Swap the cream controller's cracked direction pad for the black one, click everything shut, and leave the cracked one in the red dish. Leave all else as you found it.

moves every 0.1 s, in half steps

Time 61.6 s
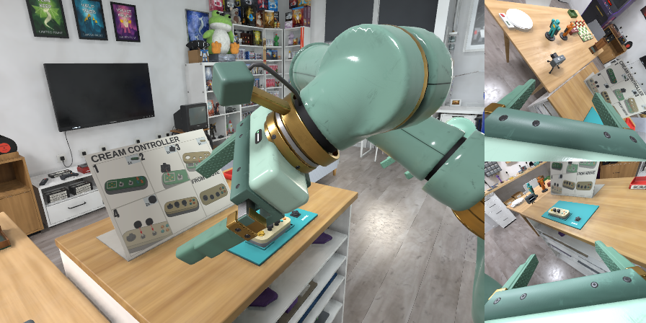C517 R609573452414549489491507599110e715588454 L484535324426560529505461592110e532503379

hold
R502492499e507484503 L502492499e508484497
R501476497e516456506 L502478496e520458494
R502460496e520432506 L504462495501500502500e531438492
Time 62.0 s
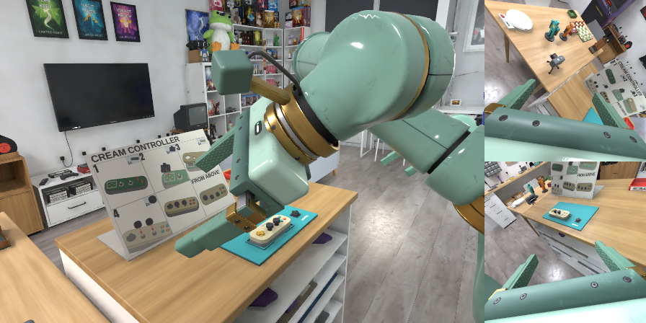C517 R609570452414549489491507599110e716584455 L484532323426560530505461592110e534499379

R503450498501500502500e519424504 L502452496e532434494
R502452499e517428501 L500452500e528442496
R498462501500500500500e513436498 L499460503499500498500e521452499
R498480501e511454498 L499476503e514466500
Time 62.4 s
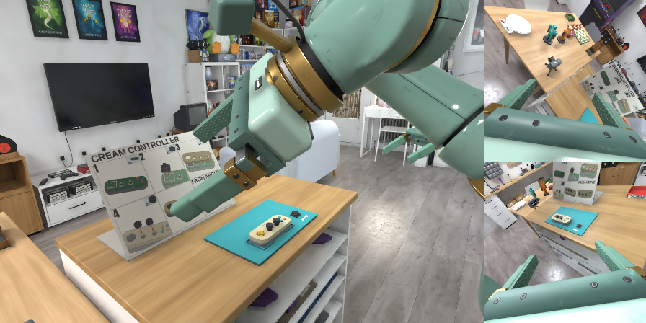C517 R609561452414549489491506599110e720569455 L484523323426560530505461592110e539486378

Re507478500 L498494501e510484501
R501502502
hold
R500496500500500500500
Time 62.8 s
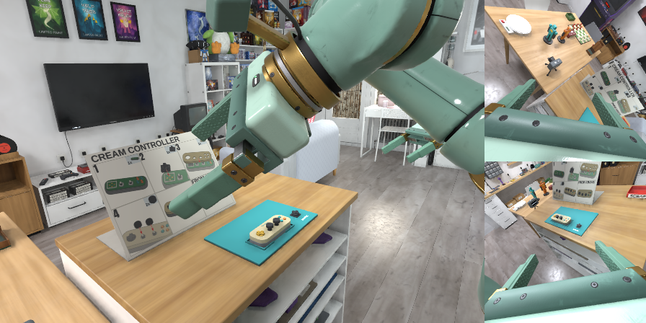C517 R609561453414549489491507599110e721566455 L484523324426560530505461592110e541484378

hold
L502498499 B501500501
B503500504
B506499508
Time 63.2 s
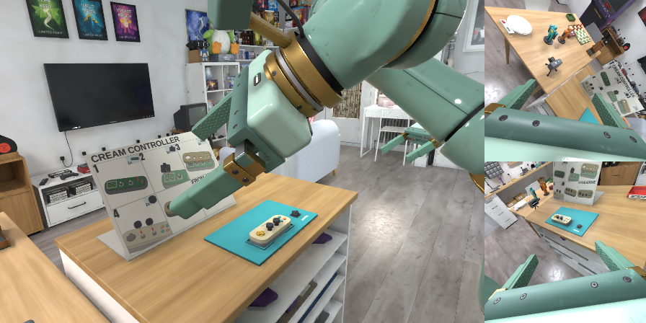C517 R607561453414549488491507599110e720566456 L484523323426560529504461592110e540484378

R500500500 B509499512
B512499516
B516498520
B519498524
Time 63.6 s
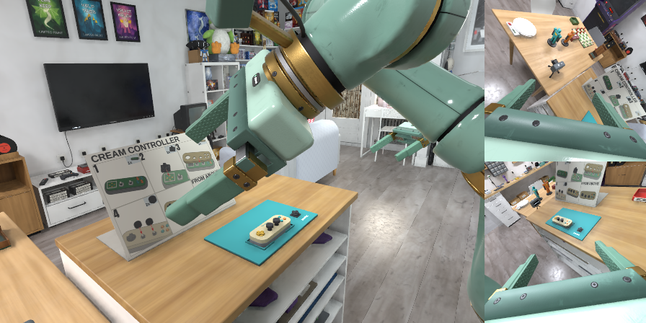C517 R600561456414549484486507599110e713566464 L483523320424560525500461592110e537484377

B521498528
B524498531
B526497533
B527497535
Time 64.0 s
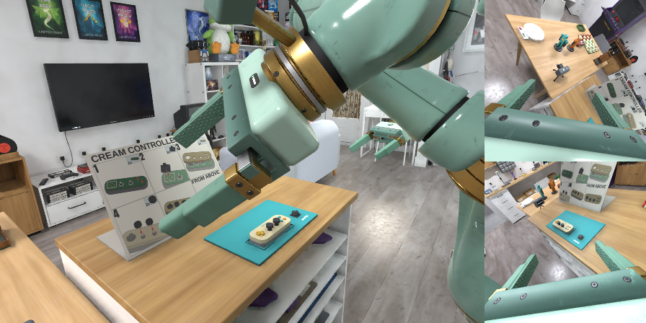C517 R586561460416549476477507597110e699566478 L482523315422560518491461592110e531484376

B529497538
B530498539
B531498540
B531497540
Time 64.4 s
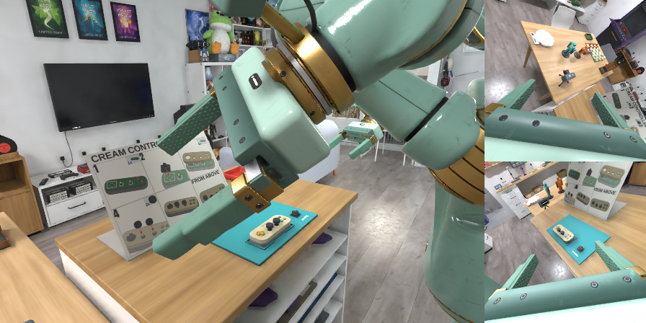C517 R567561464420549467465507594110e678566494 L481523307421560509481461590110e523484374

B531497540
B531497539
B530497539
B529498538
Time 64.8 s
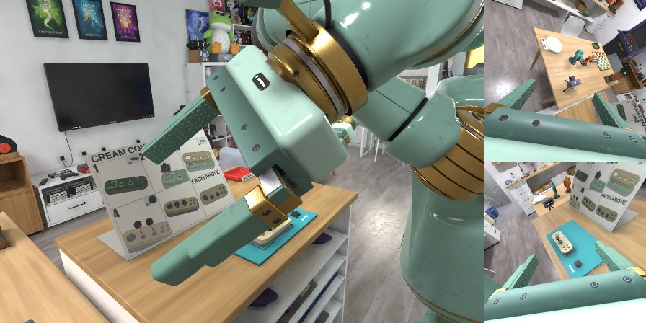C517 R549561466424549458455507589110e655566509 L481523300420560500470461587110e515484371

B528498535
B526497532
B523497531
B521498528
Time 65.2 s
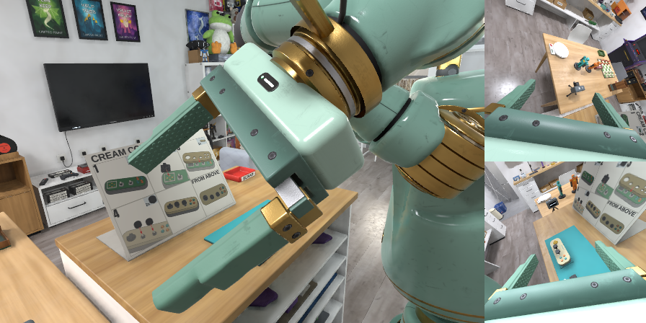C517 R534561465428549451447507584110e634566518 L482523294421560492462461584110e508484368

B519499524
B516499520
B512498516
B509499512
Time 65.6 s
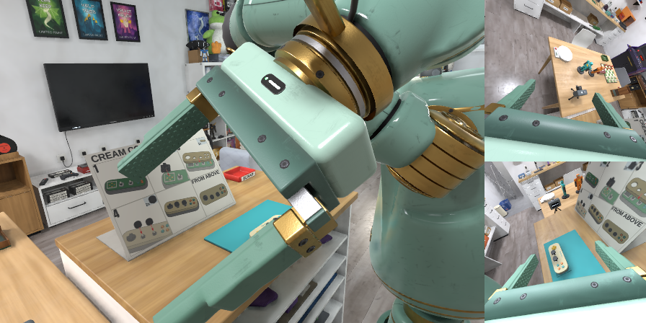C517 R525561464431549447442507581110e621566523 L483523291421560488458461582110e504484366

B506499508
hold
hold
hold
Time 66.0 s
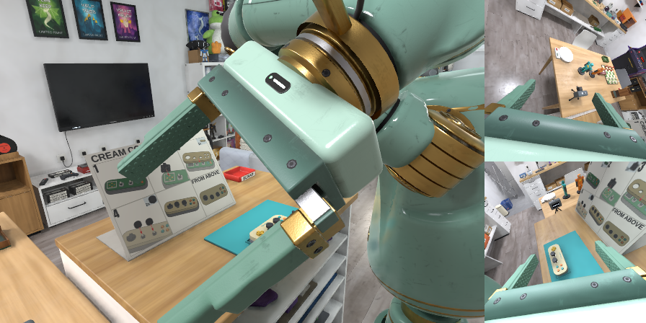C517 R523561464432549446441507581110e618566525 L483523290421560487457461581110e504484365

hold
hold
E499500
E485497
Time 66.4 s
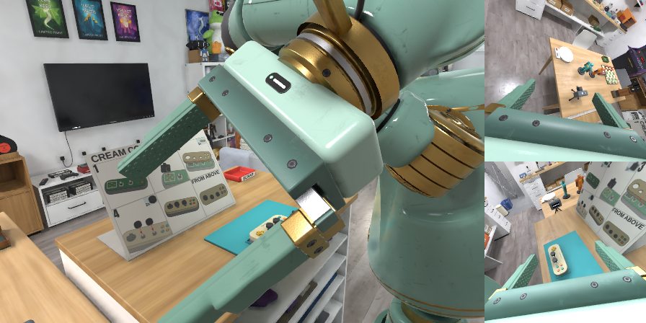C517 R523561464432549446441507581110e618566525 L483523290421560487457461581110e504484365

E457491
E422483
E391477
E372473
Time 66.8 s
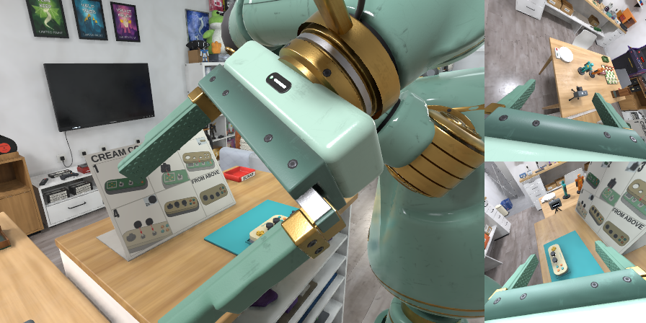C517 R523561464432549446441507581110e618566524 L483523290421560487457461581110e504484365

E370472
E385475
E415482
hold
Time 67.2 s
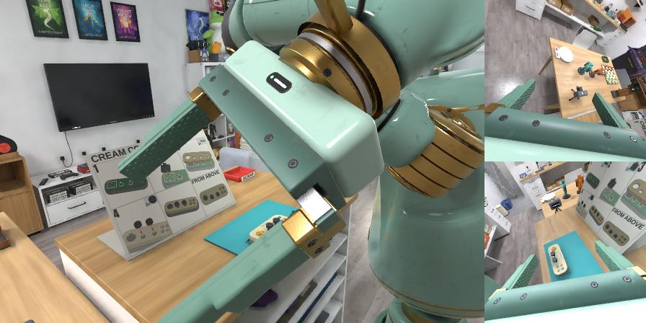C517 R523561464432549446441507581110e618566524 L483523290421560487457461581110e504484365

hold
hold
hold
hold
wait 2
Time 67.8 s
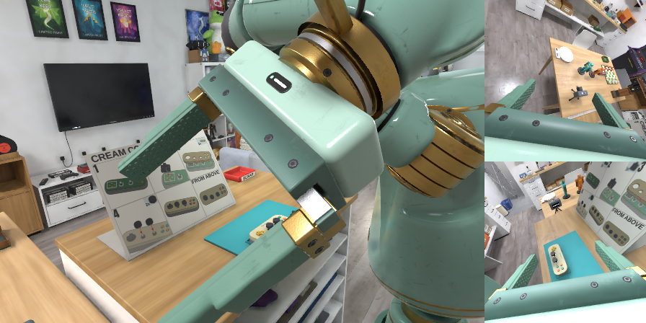C517 R523561464432549446441507581110e618566524 L483523290421560487457461581110e504484365

R498520483505496497482 L521488499495492493500
R498542465512490492460 L544474497492484485495
R496560452516486487469 L558466499488478480500
R495568444520484485462 L564464498487474479492
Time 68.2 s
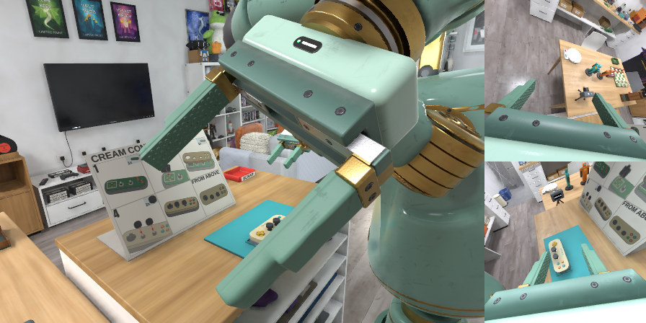C517 R523569458438557446437504577061e613567523 L490519290428566477446469579110e504485370

R496574439521484484500 L562464497486474476500
R495574441521484484500 L561464499485474474489
R496574442521484484500 L565464500485472474500
R496572445520486485500 L570460501485470477497
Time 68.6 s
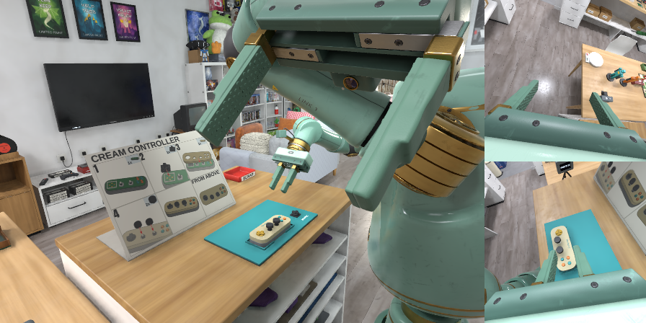C517 R521585446451571449428501570032e600569518 L503511290447573457428488569099e503490376

R497560453517488488500 L574456505485470480500
R499544463513490490500 L576452509485470480497
R501522480 L571456512484468482500
R501506493501498498500 L564460514484468482497
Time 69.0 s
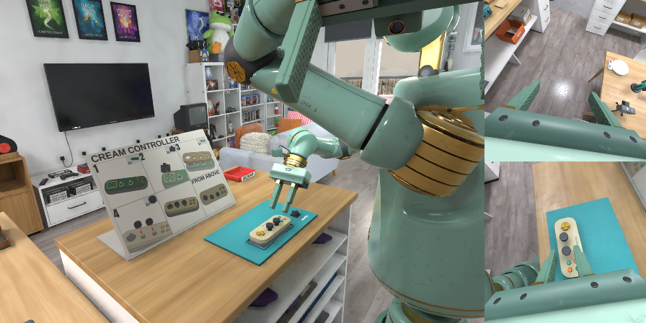C517 R521595438460579453424500565032e591570514 L518502291468573440415505552093e503494380

L558466517484468482500
L556466518484466482497
L551468519484466484500
L549470522485466487496e480542493
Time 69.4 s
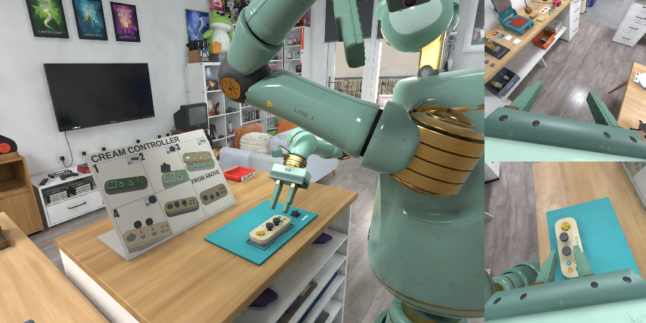C517 R521595438460579453423500564032e591570514 L530495295492568427407521529087e500501381

L547472528483466489500e479546488
L544472529483466489497
L541476532483466489500
L539478535483466489497
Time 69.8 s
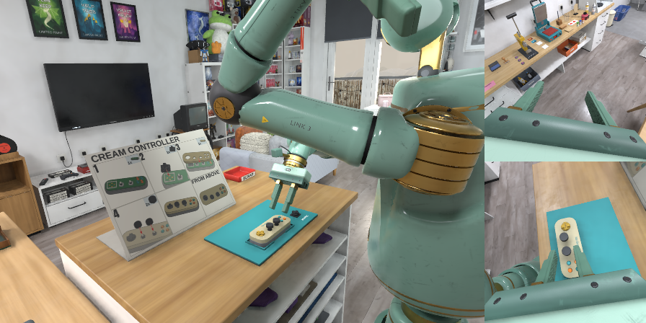C517 R521594438460579453423500564032e591570514 L539489301515558420405530504080e496511379

L535480537483464489500
L532480540484464492496
L528484541484466492500
L525486545484466492497
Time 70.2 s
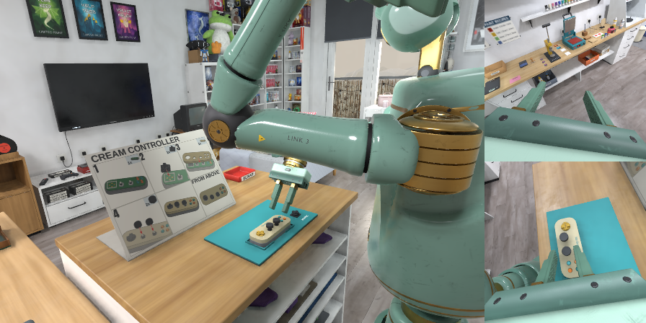C517 R521595438460579453423500564032e591570514 L545485310538546420409535477073e492521376

L523488548482464493500
L520490551484464494496e487548466
L519494552484464494500
L515496554483466496496
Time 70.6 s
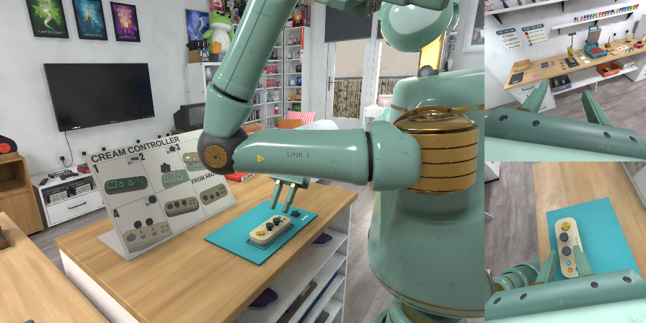C517 R521595438460579453423500564032e591570514 L549483320560535427420535451066e490531370

L512498557483464496500
L508502559483464496497
L505506559483464496500
L503508562481464497496
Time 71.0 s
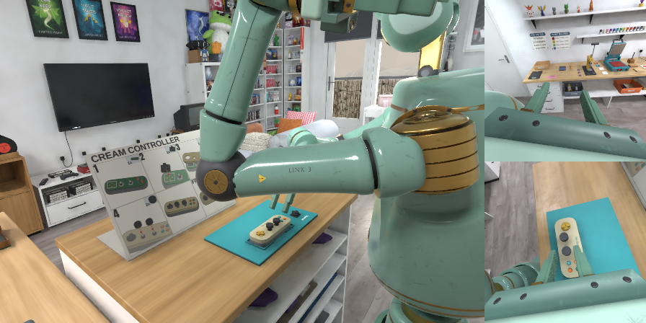C517 R521594438460579453423500564032e591570514 L551484332577523441436529429059e490540364

L500510565483464499500
L498514566483466499496e503534466
L496518567483466499500e504534461
L492522569482464500496
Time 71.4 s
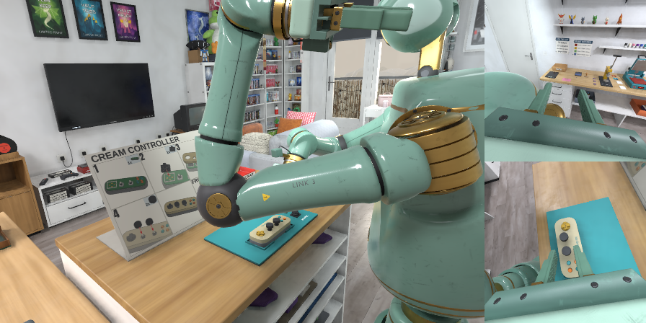C517 R521595438460579453423500564032e591570514 L550486347590515459456519412051e490548357

L491526570483464502500
L487530572483464502495
L484534575483464502500
L483538574482464503496
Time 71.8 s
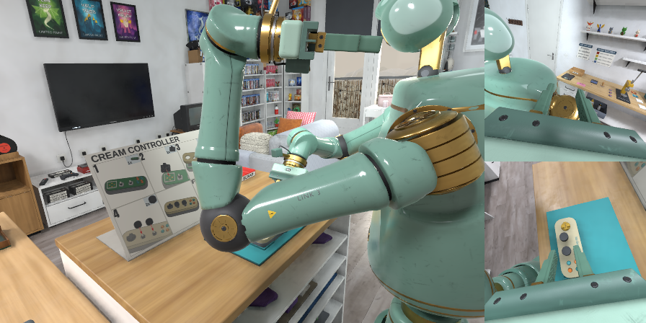C517 R521595438460579453423500564032e591570514 L547493362597511481480506402042e492555351

L479542576483464504500
L474548578482464506495
L474552578484466507500
L472558578484466507500
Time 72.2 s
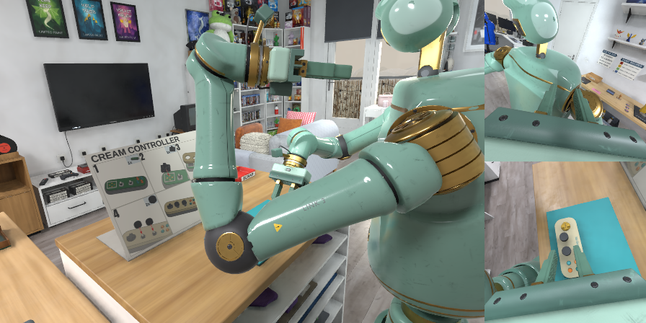C517 R521595438460579453423500564032e591570514 L542502378599513504504493400033e494560345

L469564578482464509500
L466572578483464512500
L464578577484466513500
L464582574484466513500
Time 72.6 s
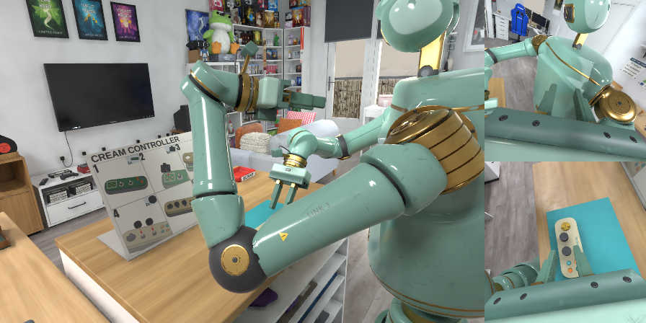C517 R521594438460579453423500564032e591570514 L535517395595521525529482406033e496563339

L464586571484468516500
L462592567485470518500
L463594563485472521500
L464598559486474523500
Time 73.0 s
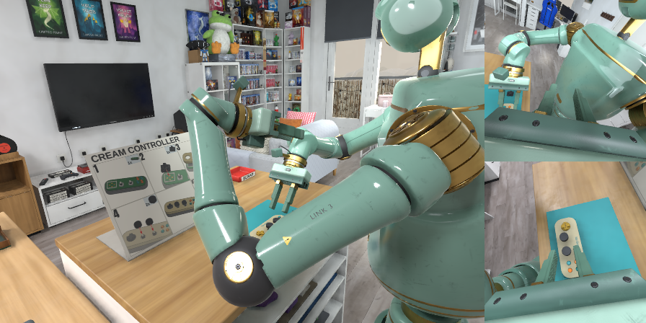C517 R521595438460579453423500564032e591570514 L528536409585535541550477416033e498565335

L465600552488476524500
L466602547488480527500
L468604541488482527500
L471606535490484528500
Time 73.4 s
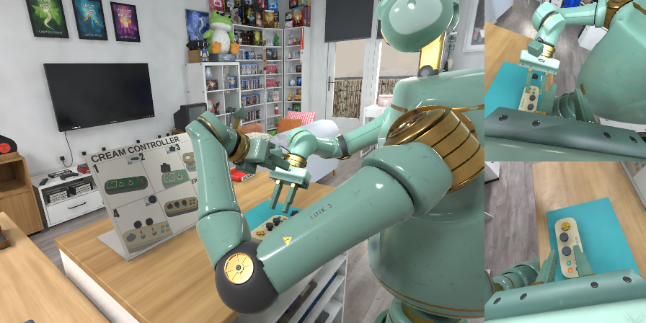C517 R521595438460579453423500564032e591570514 L521557419571552548565480427033e499566333

L473606529490486528500
L477604525491490529500
L478604521490492534500
L477602518491494536500e509514502
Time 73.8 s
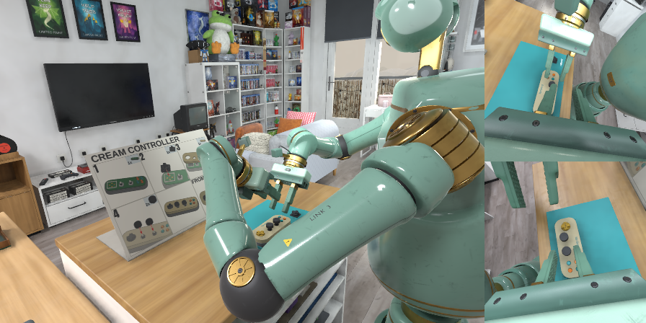C517 R521595438460579453423500564032e591570514 L516579425555568549573489433033e500568332

L480590515493496533500e509516505
L485572511494496526500
L491542505496496517500
hold
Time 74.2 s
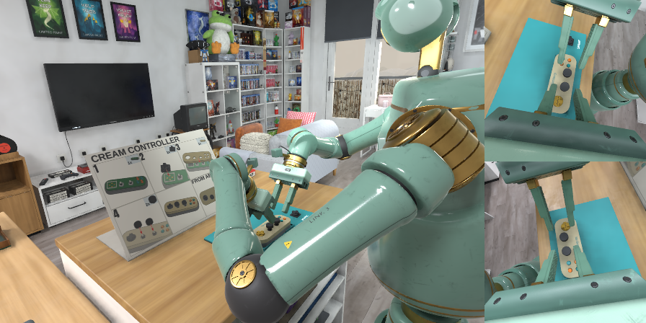C517 R521595438460579453423500564032e591570514 L512594428540578547576500435033e502571333

hold
L500498500500500500500
hold
hold
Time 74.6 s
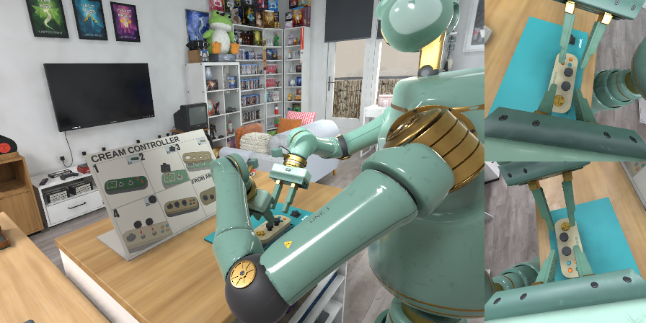C517 R521595438460579453423500564032e591570514 L512595428539579547577500436033e501570333

hold
R495516493 L512510510
R489532485500502500500 L523522519500502500500
R490536487 L520530517
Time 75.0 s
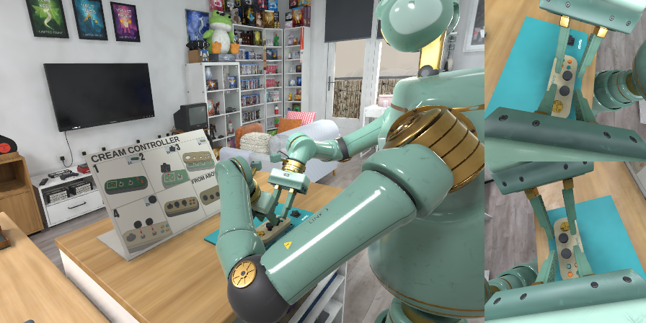C517 R519599436460579453424500565032e591572512 L515598430540579547576500435033e502572334

R497528495 L509526508
R501516498 L504516501
hold
hold
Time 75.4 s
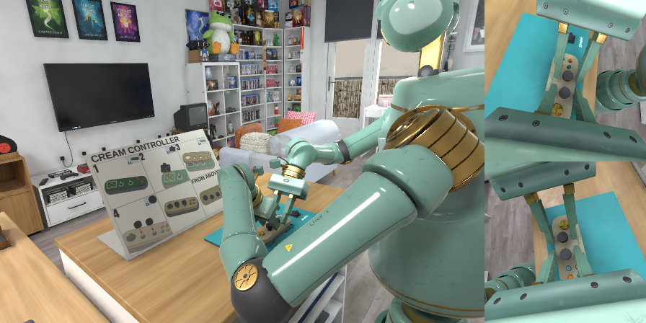C517 R519602436460579453424500565032e592574511 L515601431540579547576500435033e503574335

R500500500500500500468 L500498500500500500467
hold
hold
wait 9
L503508503
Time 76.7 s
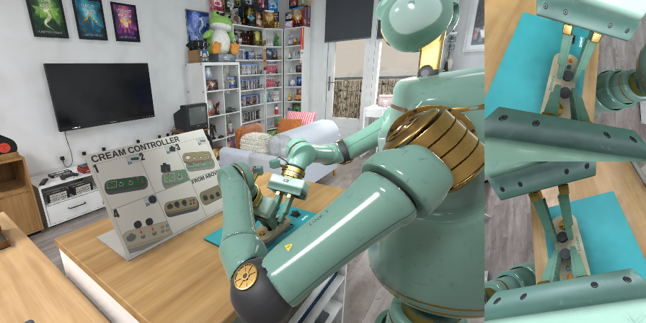C517 R519602436460579453424500565019e592574511 L515601431540579547576500435019e503574335

R501498498 L505516504
R503492500
R502484501 L505518504
R502480501
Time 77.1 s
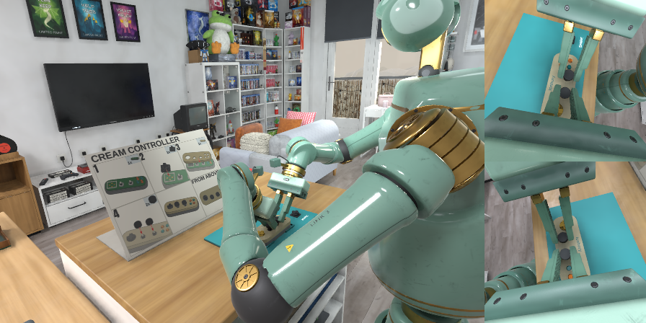C517 R519601436460579453424500565019e591573511 L515601431540578547576501435019e503574335

R499480502
R499486502
hold
hold
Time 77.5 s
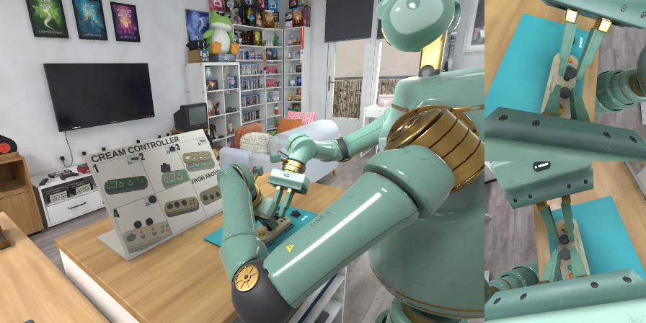C517 R519598436460579453424500565019e590572512 L515601431540578547576501435019e503574335

hold
hold
hold
R497500503
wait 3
R486500533
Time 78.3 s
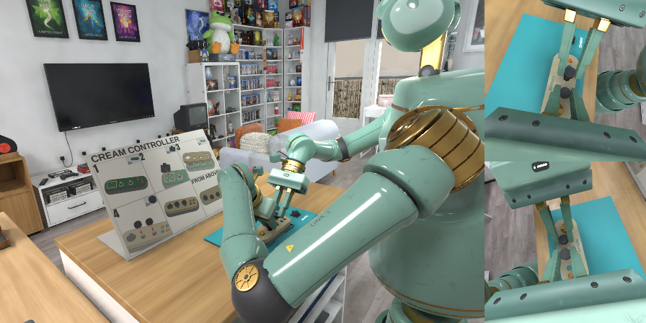C517 R519598436460579453424500565019e590572512 L515601431540578547576501435019e503574335

R470500564
R461506582
R459516580
R472538555
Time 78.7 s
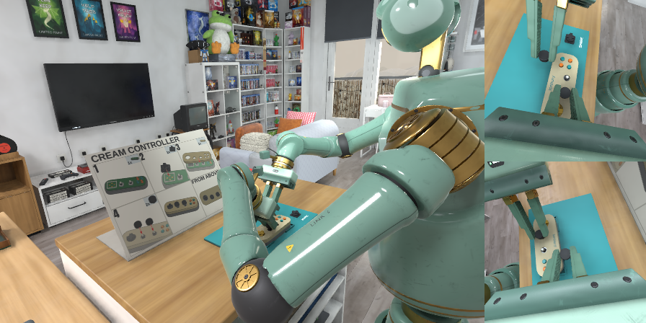C517 R512599451460579453424500565019e593569516 L515601431540578547576501435019e503574335

R487554528
R495550509
R499530502500500500513
R500516500
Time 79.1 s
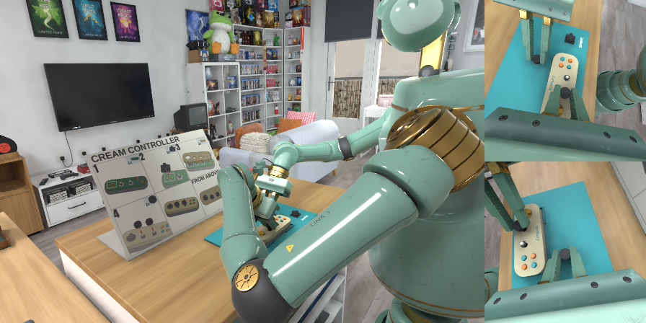C517 R510608454460579453424500565027e595572514 L515601431540578548576501435019e503574335

hold
hold
hold
hold
R502468501
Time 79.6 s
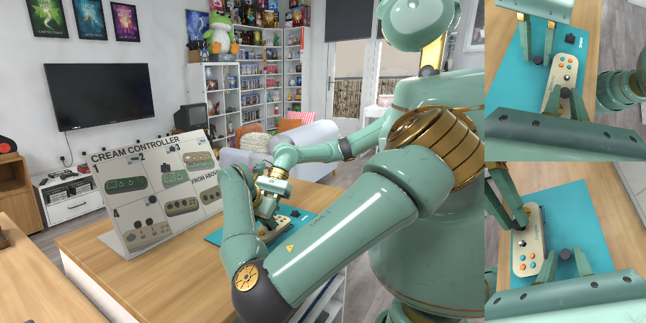C517 R511609454460579453424500565032e596572514 L515601431540578548576501435019e503574335

R504438495500500500483e488480508
R515440463
R526462431500500500473
R532484420
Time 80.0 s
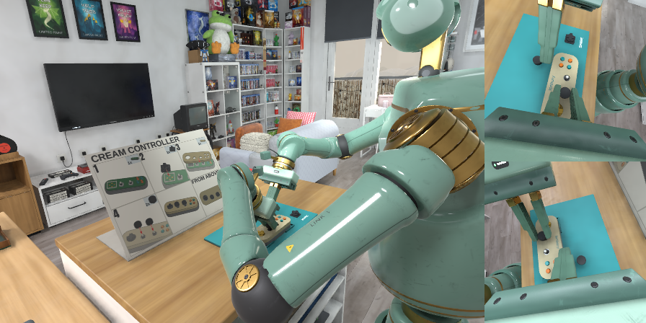C517 R514598444460579453424500565000e593570514 L515601431540578548576501435019e503574335

R532496428
R521512453
R508522478
R501528493
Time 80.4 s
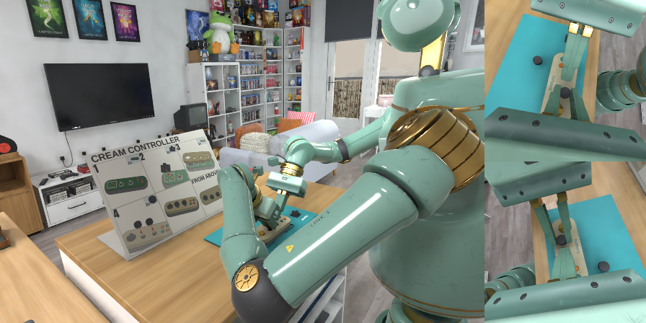C517 R518601436460579453424500565000e590573511 L515601431540578548576501435019e503574335

R497526497500500500500
R498520499
hold
hold
L502510501
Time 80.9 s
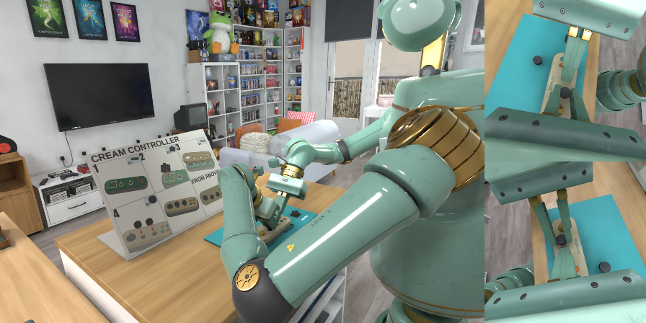C517 R518601436459578453424499565000e591574511 L515601431540578548576501435019e503574335

L502502501
L500494500
L500486497
L500476497
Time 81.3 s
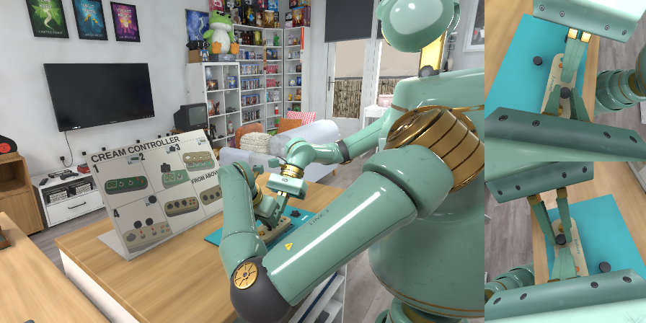C517 R518601436459578453424499565000e591574511 L516599431540579547576500435019e503573335

L498478499
L497486500
hold
hold
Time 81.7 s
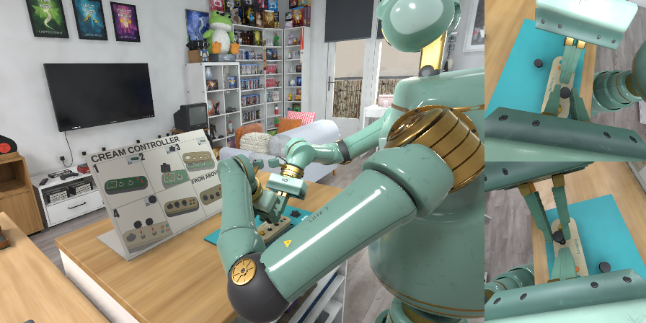C517 R518601436459578453424499565000e591574511 L516596430540579547576500435019e502572335

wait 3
L496502499
L494504501
hold
hold
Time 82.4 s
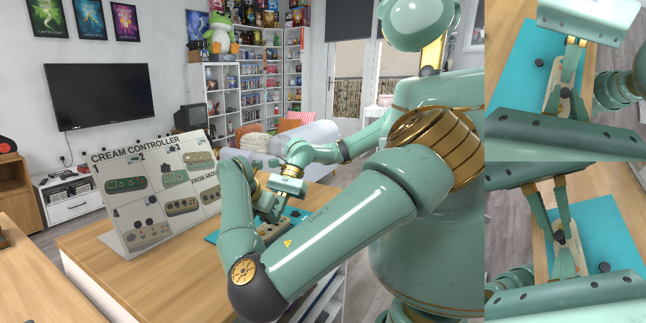C517 R518601436459578453424499565000e591574511 L515597431540579547576500435019e502572335

hold
L468500510
L434500520
L413506526
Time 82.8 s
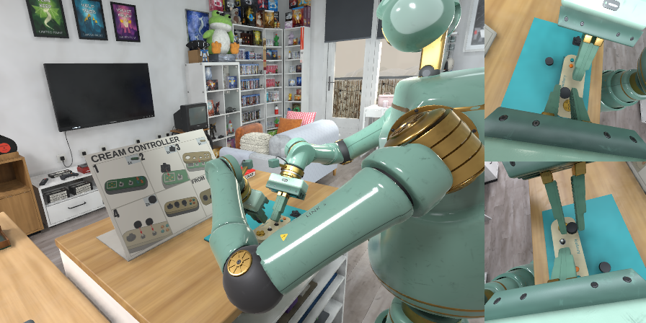C517 R518601436459578453424499565000e591574511 L507597433540579547576500435019e500570338

L415516528e488490539
L441534518
L470552508
L489550501
